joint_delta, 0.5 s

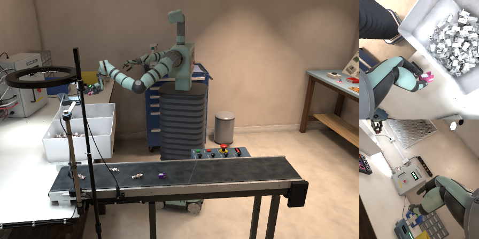R joints 32 68 -43 120 17 -24 54, 500 -180 1149, 62 26 -74, 52 57 64, 20, tips 13 17 104, 12 62 105, 5 37 62. L joints 35 52 -13 95 89 -115 -99, 542 396 1126, 82 23 -52, 46 27 85, 4, tips 13 -29 104, 13 -53 105, 6 -38 53. Torso joints 404. Base. Camera -354 2216 1754, 15 -91 -39, -99 -16 1

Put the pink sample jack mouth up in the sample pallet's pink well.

R500501501502501500501501t500499500i500500500m500500500 L506334502420360665735496t501486495i502515495m500500500 B500500500
